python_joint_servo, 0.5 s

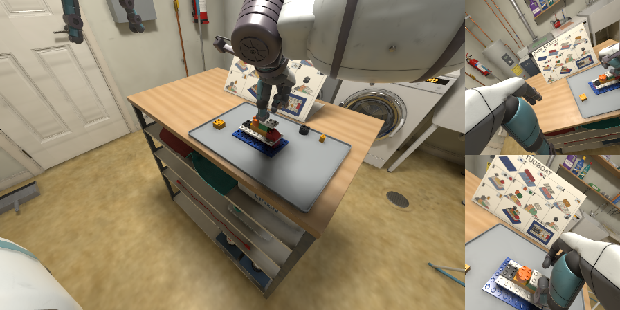R joints 144 12 -96 106 70 -94 108, 697 155 94, 1 0 -100, 97 -26 1, 11, tips 24 36 133, 26 80 134, 9 54 82. L joints 46 90 35 118 93 -96 28, 536 497 300, 0 0 -100, -100 0 0, 119, tips 21 14 152, 30 -130 154, 6 -130 154. Torso joints 268. Camera 254 40 361, 64 35 -69, 48 -88 0
right.servo_j([2.521, 0.212, -1.675, 1.842, 1.230, -1.649, 1.876])
right.gripper.move(0.011)
right.move_thumb(0.024, 0.036, 0.133)
right.move_index(0.026, 0.080, 0.134)
right.move_middle(0.009, 0.054, 0.082)
left.servo_j([0.799, 1.566, 0.611, 2.055, 1.625, -1.682, 0.485])
left.gripper.move(0.119)
left.move_thumb(0.021, 0.014, 0.152)
left.move_index(0.030, -0.130, 0.154)
left.move_middle(0.006, -0.130, 0.154)
torso.move(0.268)

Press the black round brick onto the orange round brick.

right.servo_j([2.508, 0.335, -1.704, 1.767, 1.195, -1.563, 1.709])
right.gripper.move(0.009)
right.move_thumb(0.024, 0.038, 0.133)
right.move_index(0.026, 0.079, 0.135)
right.move_middle(0.009, 0.054, 0.092)
left.servo_j([0.799, 1.564, 0.610, 2.056, 1.623, -1.682, 0.485])
